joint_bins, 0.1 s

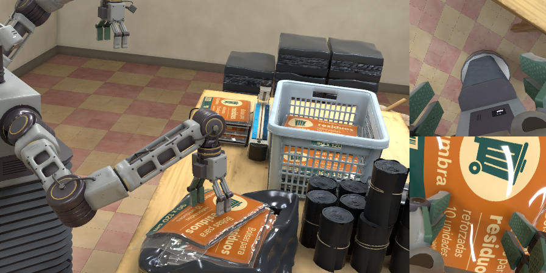R joints -47 76 76 94 73 -116 -25, 357 -735 945, 2 -13 -99, 18 -97 13, 85. L joints 138 13 -90 73 -46 111 -111, 428 -35 1224, 0 0 -100, 0 -100 0, 112. Torso joints 156. Camera -542 -1803 1713, 58 72 -38, 80 -60 8

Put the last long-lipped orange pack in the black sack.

128 127 127 129 128 129 128 193 128 128 128 128 128 128 128 255 128
